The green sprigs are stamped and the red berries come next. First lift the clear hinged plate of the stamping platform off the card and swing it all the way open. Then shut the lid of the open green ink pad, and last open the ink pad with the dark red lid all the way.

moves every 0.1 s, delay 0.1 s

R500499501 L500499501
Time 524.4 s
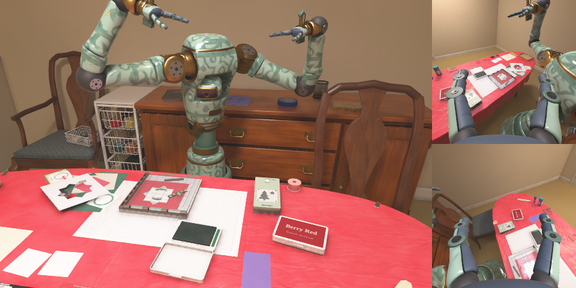C525 R470514464584535459453510412083t500451596i500549597e401552482 L551527511419515443441494581083t500550596i500451597e586579558

R499496502 L500496502
R499489502e501491499 L499489502e499490500
R499481502e501483499 L499481502e498481501
R500477502e500478500 L499477502e498477502
R500477502e500478500 L500478502e498478501
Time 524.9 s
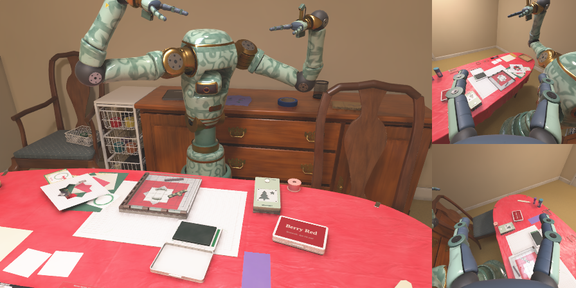C525 R470506465584535459453510412083t500450596i500549597e401545482 L550520511419515443441494581083t500550596i500451597e585572559

R500481501e501482498 L501481501e498481502
R501489500e502490498 L501489500e498488501
Re501497499
hold
hold
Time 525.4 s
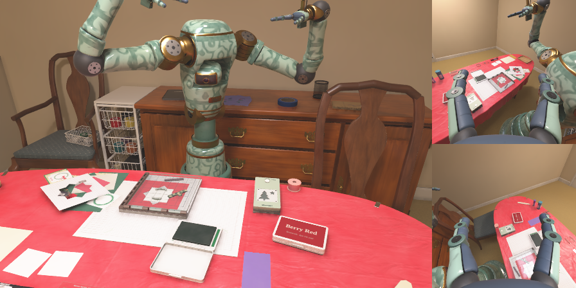C525 R470502464584536459453510412083t500450596i500549597e402540481 L551515510419515443442494581083t500550596i500451597e585567559

hold
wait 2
R500502499499500502500
R501506494497501505500
R503511489494501509500
R503517485492501513500
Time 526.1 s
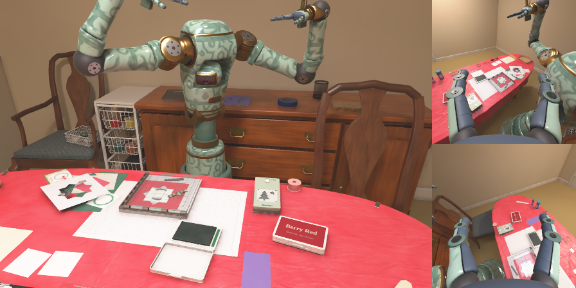C525 R470503462582539457452504412083t500450596i500549597e402540481 L551515511419515443441494581083t500550596i500451597e585567559

R503523482491501517500
R503528479490501521500
R502534476488499525500
R500540475487497529500
R497545475487495534500
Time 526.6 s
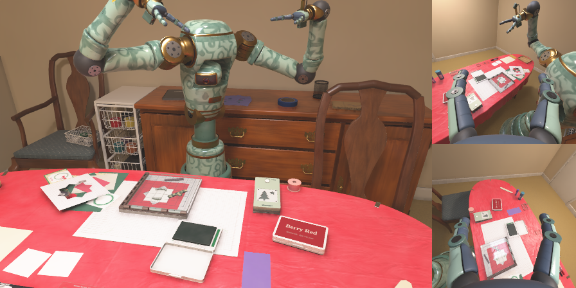C525 R472520450563557448458469415083t500450596i500549597e402541480 L551515511419515443441494581083t500550596i500451597e585567559

R494549476487492538500e502502497
R490553479488488542500e503505497
R486556482490484546500e501503499
R482558486492480550500e500502500
R478557491495477552500e500502500
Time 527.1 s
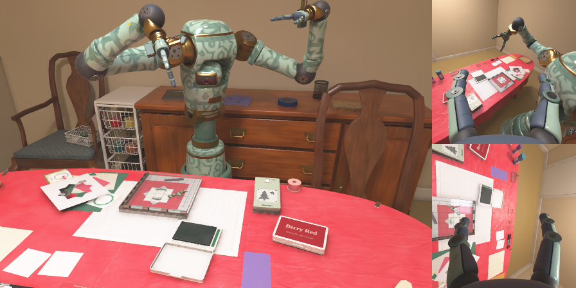C525 R466549437521578441517438423083t500450596i500549597e403544479 L551515511419515443441494581083t500550596i500451597e585566559

R475556497498474554500e501502501
R473552501502470555500e500503501 Le500500499
R473547504505467554500
R475542505507466552500
R477537506508465551500
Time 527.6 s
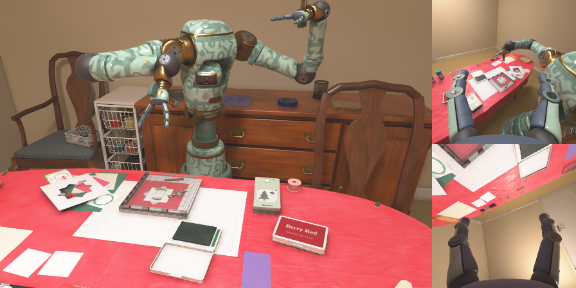C525 R452578436473574438591499459083t500450596i500549597e403545480 L551515511419515443441494581083t500550596i500451597e585567559

R480533506510464550500
R483530507512464549500
R486528510513464549500
R488525513513465549500
R489523516513465549500
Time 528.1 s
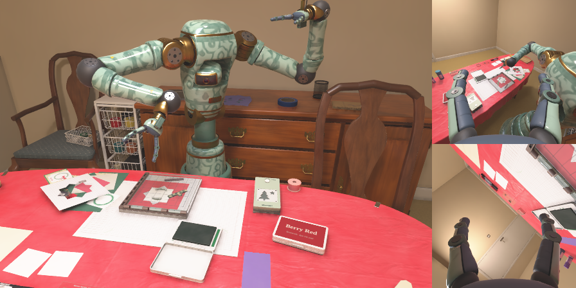C525 R442596439458553426556579525083t500450596i500549597e402550481 L551515511419515443441494581083t500550596i500451597e585567559

R491521518513466548500
R493519520512468547500
R495518523511469546500
R496516525511470544500
R497513525509471541500
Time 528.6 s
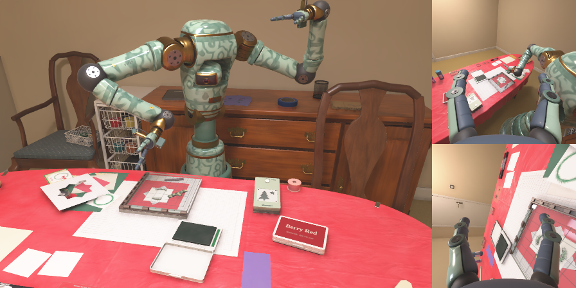C525 R439607450469537412454575548083t500450596i500549597e401554484 L551515511419515443441494581083t500550596i500451597e585567559

R498511525508473539500
R499509526506475536500
R500507526505476533500
R500505525504478529500
R500504523502480526500
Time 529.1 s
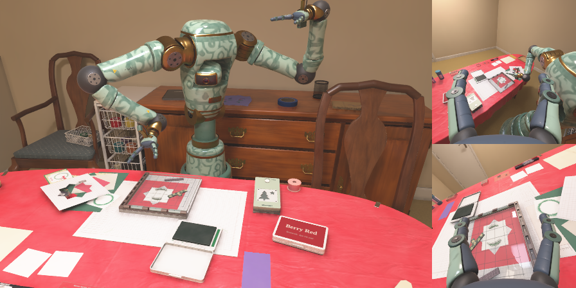C525 R438612463490534406403518517083t500450596i500549597e399555487 L551515511419515443441494581083t500550596i500451597e585567559

R500503521501483523500
R500502519501485519500e500501501
R500501516501488515500e501500499
R500500512500490512500
R500500510500493509500
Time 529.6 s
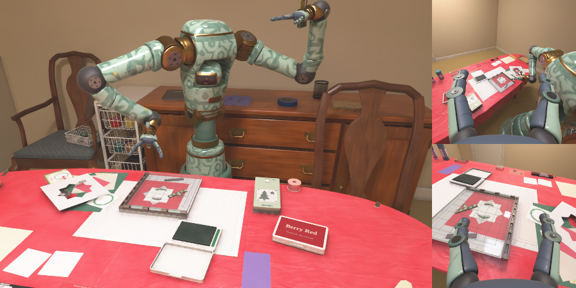C525 R439614473505535406402481488083t500450596i500549597e399555488 L551515511419515443441494581083t500550596i500451597e585566559

R500499507500495506500
R500499504
hold
hold
hold
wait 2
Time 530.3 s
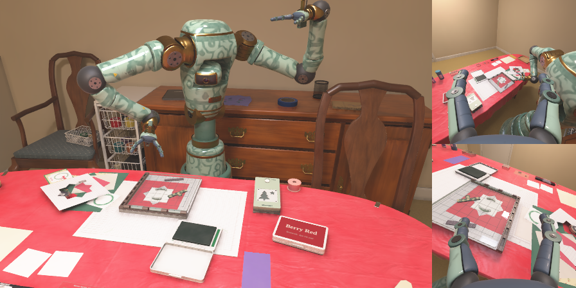C525 R439614476508535407405474482083t500450596i500549597e398555488 L551515511419515443441494581083t500550596i500451597e585567559

R500499501
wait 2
R502501502502500501500t500504500i500494500
R503503503504501501500t500512500i500488500
R503506504505501501500t500512500
R501508503506501501500t500510499i500490499
R500509503506502501500t500507500i500489500
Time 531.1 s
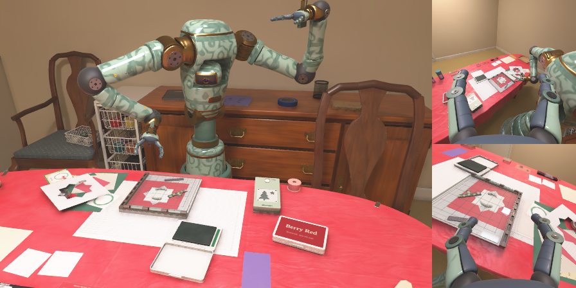C525 R440616477506542410405474482063t500463597i500537597e399557489 L551515511419515443441494581083t500550596i500451597e585566559

R500509503506502501500t500505500i500489500
R501509502506502501500t500505500i500488500
R500509502507502501500t500505500i500488500
R500509502507502501500t500507500i500495500
R500509502507502501500t500508500i500495500
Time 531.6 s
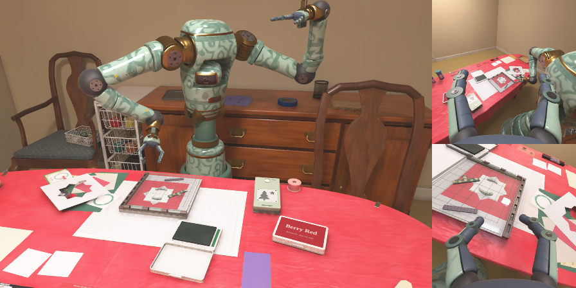C525 R440621478502552415405474482041t500470597i500522597e399558489 L551515511419515443441494581083t500550596i500451597e585566559

R501508502508502501500t500508500i500496500
R501508502508502502500t500501500
R500508502508502502500t500511497i500481493
R500508502507502501500t500504500i500499500
R500507501507502501500t500513497i500485495
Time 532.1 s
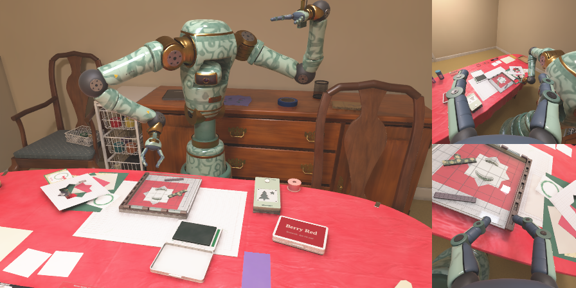C525 R440627478497565424405474482016t500483595i500510594e399558488 L551515511419515443441494581083t500550596i500451597e585566559

R500507500506502501500t500499501i500508502
R500507500506501501500
R500507501506501501500
R499507500506502501500i500505501
R500507500505502501500
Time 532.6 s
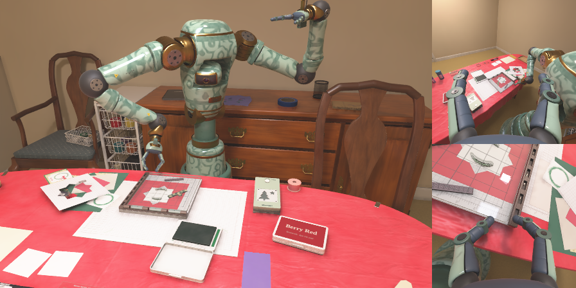C525 R440631478493573432405474482024t500482596i500517596e400558487 L551515511419515443441494581083t500550596i500451597e585566559

R500506500504503501500
R500505500503505500500
R500502499501512500500
R500501498499517499500
R500500498494512495500
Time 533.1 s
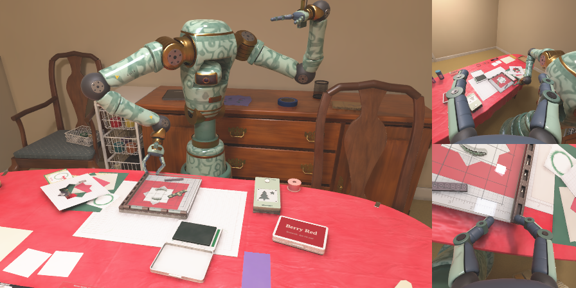C525 R440633478482576438403475497024t500483596i500518596e401562488 L551515511419515443441494581083t500550596i500451597e585567559

R499500498489505490500t500499501
R498500499486501488500t500498501
R498499500485501487500i500500501
R499500500484502487500t500498501
R499500500484502487500
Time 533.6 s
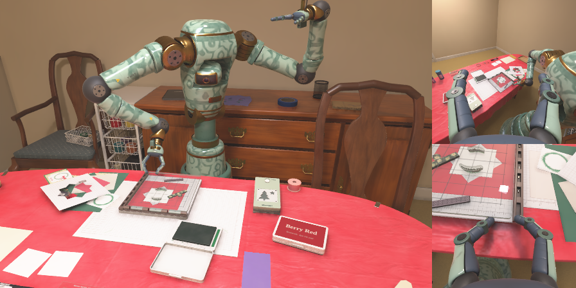C525 R440633478492564423400494505024t500483596i500518596e400564490 L551515511419515443441494581083t500550596i500451597e585567559

R498500500484503487500
R499500500483503487500t500497501
R499501499483504488500
R499500500483505488500
R499500500483506487500
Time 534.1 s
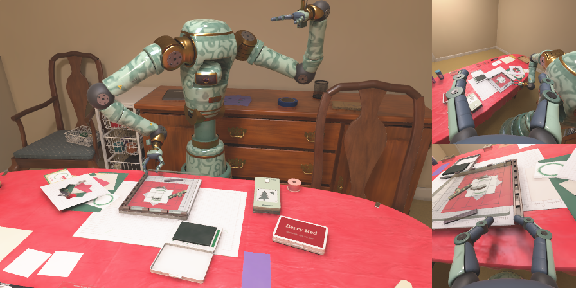C525 R440632478499536407403520509025t500481597i500517597e401572497 L551515511419515443441494581083t500550596i500451597e585567559

R499500499485506489500
R499498496491507498500
R499495493498507507500i500502501
R498490493501504509500t500501500
R498487496502500507500i500501500
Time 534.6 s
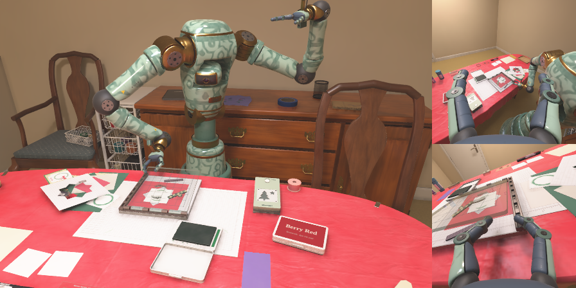C525 R440629475489523403404521516026t500480597i500518597e402576498 L551515510419515443441494581083t500550596i500451597e585567559

R499490498
hold
hold
hold
R497489494502498505500t500501499
R495478487504496509500
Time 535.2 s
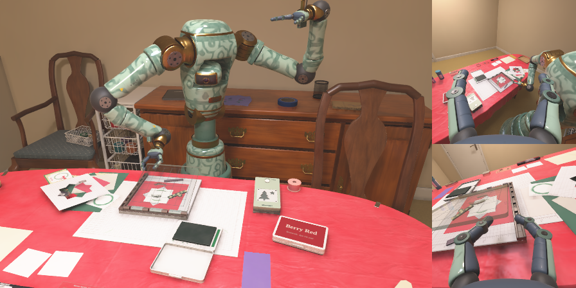C525 R439627474489524404403517515026t500481597i500518597e401572496 L551515511419515443441494581083t500550596i500451597e585567559

R494470485506496511500
R494467484506496511500
R494466482506496510500
R493466479506494510500
R493468474504485510500
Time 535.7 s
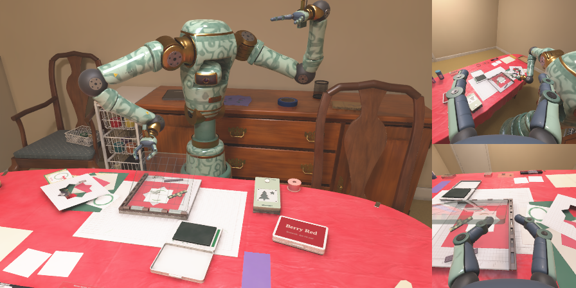C525 R436610465491533406400496508025t500482596i500518597e399549485 L551515511419515443441494581083t500550596i500451597e585567559

R493472471502477509500
R493478468501473508500
R494483465501472507500t500500501
R497489463501472504500
R499494463501472502500
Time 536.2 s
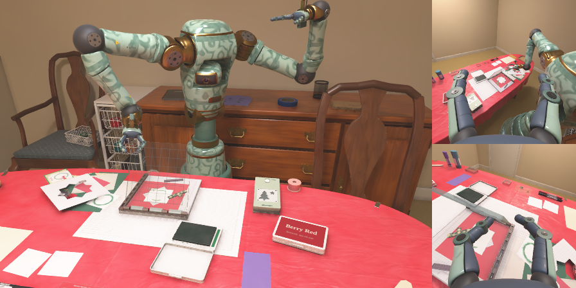C525 R434598447528537411409481463025t500482596i500518597e407520480 L551515511419515443441494581083t500550596i500451597e585567559

R501498464501478502500
R503501467502485501500t500501500
R503505471504490497500
R500510476506494493500
R498515480509499489500
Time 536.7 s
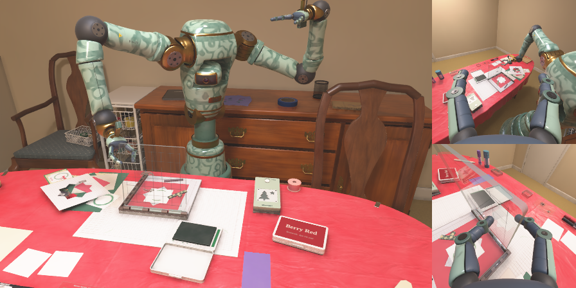C525 R436598430554540426425484436025t500482597i500518597e408520479 L551515511419515443441494581083t500550596i500451597e585566559

R497517481511503487500
R497517481513507484500t500499500
R497516481515509482500
R497515480517510479500
R497515480519510478500i500499499
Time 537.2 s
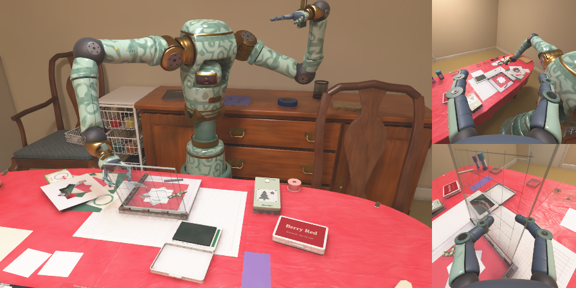C525 R434609417560541431421523443026t500482597i500519597e403539480 L551515510419515443441494581083t500550596i500451597e585566559

R496515482519511479500i500498499
R495515483519513480500
R497517485518515483500
R499519487518517487500i500497500
R500519489518518489500
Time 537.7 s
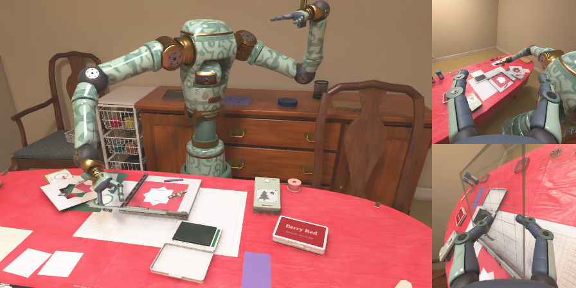C525 R432618407558543431427565479027t500481597i500519597e403559484 L550515510419515443441494581083t500550596i500451597e585566559

R500518492516517491500e511510491
R500518495513515494500i500495499e510507491
R501518498510512497500e510506492
R501516500508509500500
R501513501505506502500i500494499
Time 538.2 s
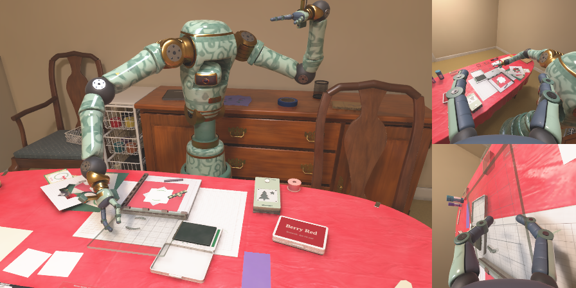C525 R432629402544555429434574516027t500481597i500520597e408563480 L550515510419515443441494581083t500550596i500451597e585566559

R501511503503504501500
R499508503502502501500
R494504503i500499500
R490501504i500503501
R486499504i500505501
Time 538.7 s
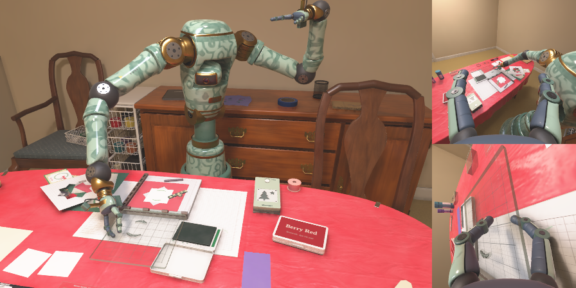C525 R431634403540559430434572522020t500481597i500512596e410566479 L551515511419515443441494581083t500550596i500451597e585567559

R485495504i500507501
R486484504i500508501
R489472503i500505501
R494462503i500501500
R498459503
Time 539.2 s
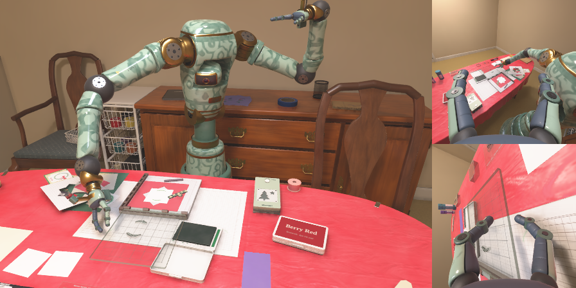C525 R424628404539559430434571523026t500481597i500519597e406559480 L550515510419515443442494581083t500550596i500451597e585567559

R500473502
R501490502i500499500
hold
hold
hold
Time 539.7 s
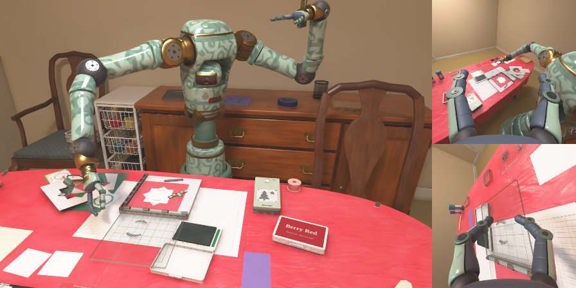C525 R423617404540559430434571523025t500481597i500518597e402549481 L551515510419515443441494581083t500550596i500451597e585567559

hold
R501498502
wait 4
R502500502500501500500
R505501500
R509502498500501501500
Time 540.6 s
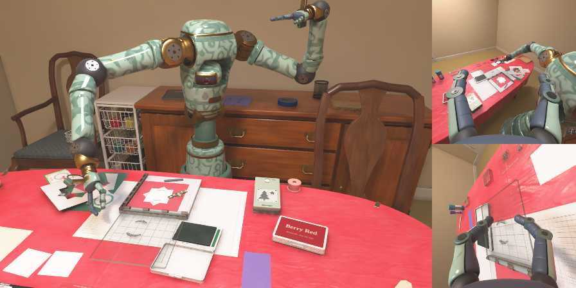C525 R424617404539559429434571523025t500481597i500518597e403549481 L550515511419515443441494581083t500550596i500451597e585567559

R513503497501502501500
R518503496501502501500
R523503495501502502500
R529502494502502502500
R535499492502501503500
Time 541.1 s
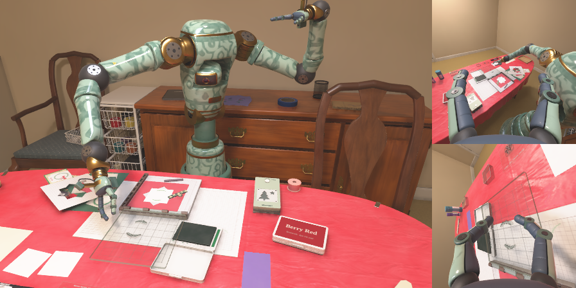C525 R433620401535562429433569527025t500481597i500518597e406554478 L550515510419515443441494581083t500550596i500451597e585567559

R540495491503499504500
R544491492503498505500
R547485491502497506500
R549479492502496507500
R550473493501495509500e523495482
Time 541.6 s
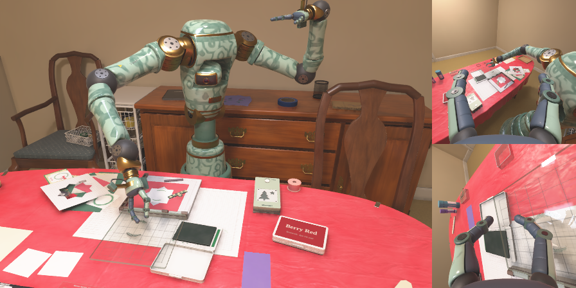C525 R457615396531568434426561528025t500481597i500518597e415555471 L551515510419515443441494581083t500550596i500451597e585567559

R549466494500494511500e525488481
R545459495499493512500e525484482
R540455497498493513500e526480483
R535451500497494514500e524476486
R528448502495495515500e521474489
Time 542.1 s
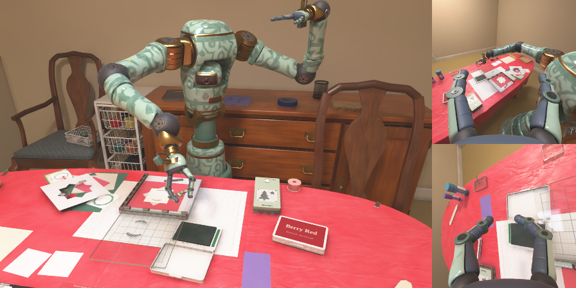C525 R481595393523573436411543517025t500481597i500518597e428545462 L551515511419515443441494581083t500550596i500451597e585566559

R522447503495497516500e521471491
R516447504495498516500e519470494 Le500499499
R510449506494498515500e514472498
R505453507494499513500e512472500
R502457507495501512500e512474501
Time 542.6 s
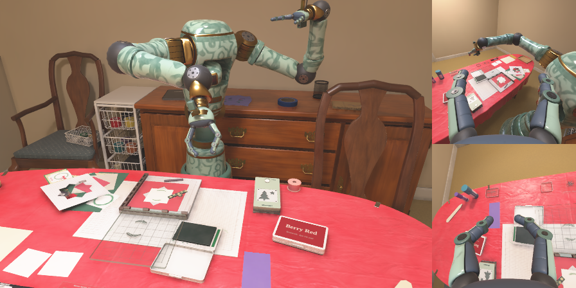C525 R490570394507571430402519510025t500481597i500518597e434533460 L551515511419515443441494581083t500550596i500451597e585566559

R500463507495502511500e511477502
R498470506496501508500e507481503
R498476505497501506500
R498484504498501504500
R499491503499501502500
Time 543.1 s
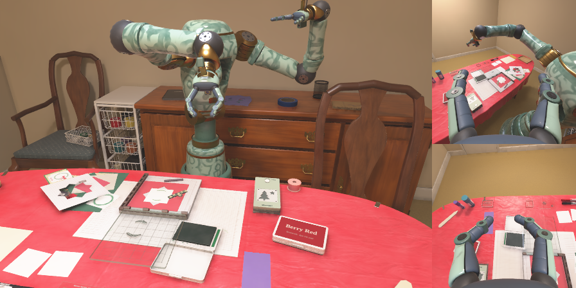C525 R490551397493565425401502511025t500481597i500518597e438521461 L551515511419515443441494581083t500550596i500451597e585566559

hold
hold
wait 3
R498500501
hold
hold
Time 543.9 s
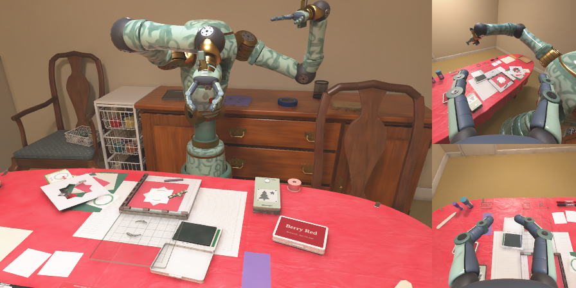C525 R490550397491565424401500511025t500481597i500518597e438520462 L551515511419515443441494581083t500550596i500451597e585566559

hold
R500500501 L499500501
R500503501e502506498 L499503501e500504499
R499507501e501514497 L499507501e500508499
R499511501e501520497 L500512501e501513498
R500516501e501524496 L500516501e501517498
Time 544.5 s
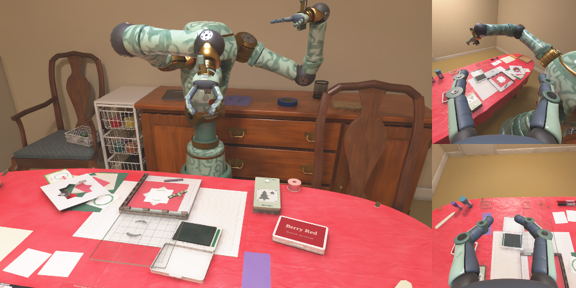C525 R490552397491565424401500511025t500481597i500518597e438523461 L551517510419515443441494581083t500550596i500451597e585568559

R500520501e501527496 L500519501e501520499
R499523501e501528496 L499523501e500523500
R499523501e501528496 L499524501e500524500
R499520501500500501500e501526497 L500521501e501522498
R499520501e501526497 L500520501e502522498
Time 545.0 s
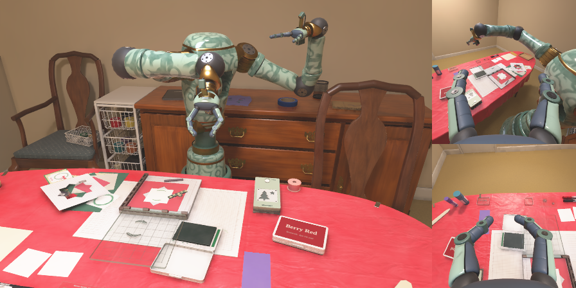C525 R490564397491565424401500511025t500481597i500518597e437538459 L551530510419515443441494581083t500550596i500451597e585580560

R500521501e501526497 L499520501e502521497
R500520501e501526497 L499520501e502521497
R500520501e501526497 L500520501e502522498
R500521501e501526497 L500521502e501522498
R499519501e501524497 L499520502e501521498
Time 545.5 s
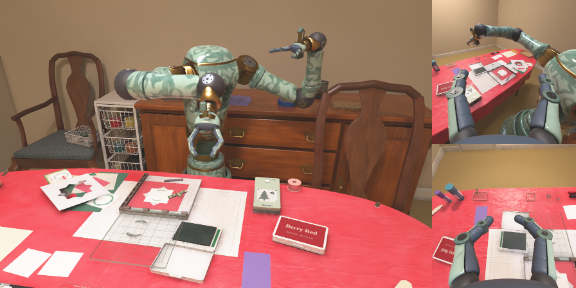C525 R490578397491565424401499511025t500481597i500518597e437555457 L551542510419515443441494581083t500550596i500451597e586594559

R499518501e501523497 L499518501e502520497
R500519501e501525497 L500519501e502521497
R500519501e501525497 L500520501e502521498
R499520502e501525497 L499520501e502521498
R499519502e501524497 L499519501e502521497
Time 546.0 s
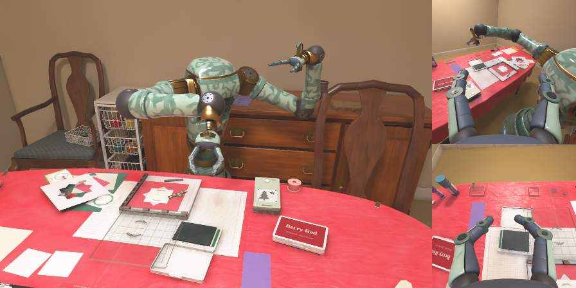C525 R490588397491565424401499511025t500481597i500518597e436565456 L551552510419515443441494581083t500550596i500451597e587603558

R500519501e501524497 L500520501e502521497
R500520501e501525496 L500521501e502522498
R499520501e501526496 L499520501e502522498
R499519501e501525497 L499519501e502521497
R500519501e501524497 L499519502e502521497
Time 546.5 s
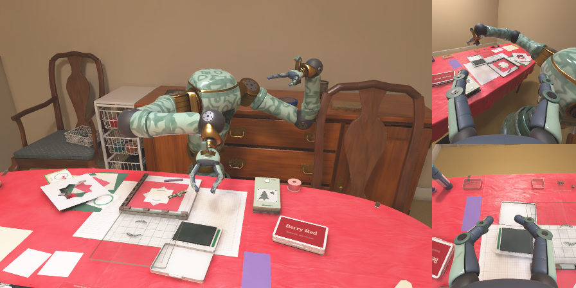C525 R490600397491565424401499511025t500481597i500518597e436582454 L551565510419515443441494581083t500550596i500451597e589617557

R500519501e501524496 L500519502e502521497
R499517501e501524497 L500518501e503520497
R499518501e501526496 L499519501e503521497
R499519501e501527496 L499520501e503522497
R500519501e502527496 L499519502e503521496
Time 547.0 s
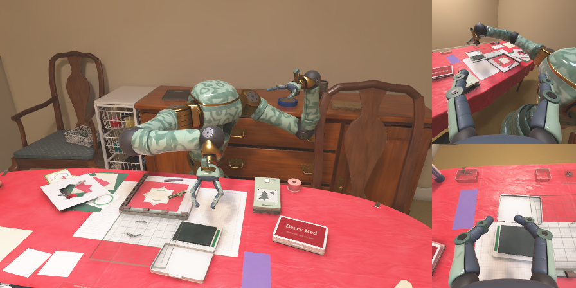C525 R490611397491565424401499511025t500481597i500518597e436595453 L551576510419515443441494581083t500550596i500451597e590628556

R500515502e502525496 L499515502e504518495
R499511502e502522496 L500512502e504514495
R501505500e502502499 L501501501
Re504503498
hold
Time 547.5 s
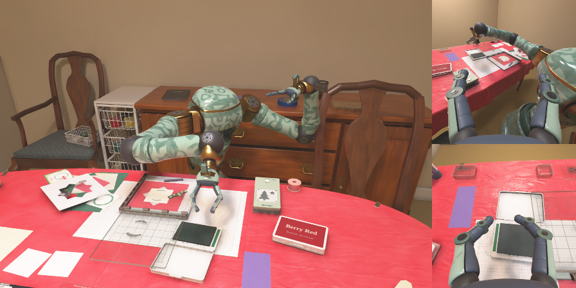C525 R490614397491565424401499511025t500481597i500518597e436599452 L551579510419515443441494581083t500550596i500451597e591631555

hold
hold
R501508495501502499500t500506500i500495500 L500499495
R502518489503504499500 L500499488500499500500
R506525483505505499500i500495500 L502500482
R508527480506506499500t500506498i500492498 L503500480501498500500
